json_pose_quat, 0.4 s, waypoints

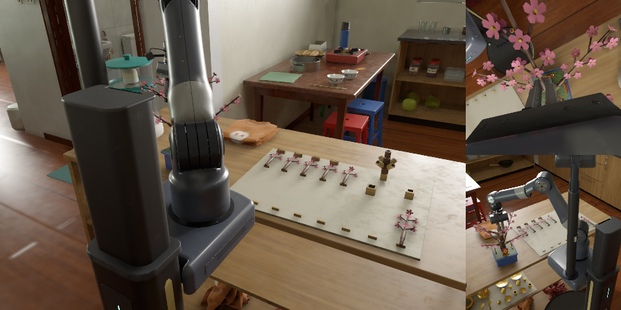R 383 359 1062, -26 4 -96, 18 98 0, 10. Base. Camera -543 -474 1449, 76 48 -44, 52 -85 -3
{"arm": {"position": [0.383, 0.359, 1.062], "rotation": [0.133, -0.090, -0.987, -0.010], "gripper": 0.010}, "base": [0.000, 0.000, 0.000]}

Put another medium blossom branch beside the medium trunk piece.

{"arm": {"position": [0.395, 0.358, 1.049], "rotation": [0.123, -0.093, -0.988, -0.014], "gripper": 0.000}, "base": [0.001, 0.001, 0.000]}
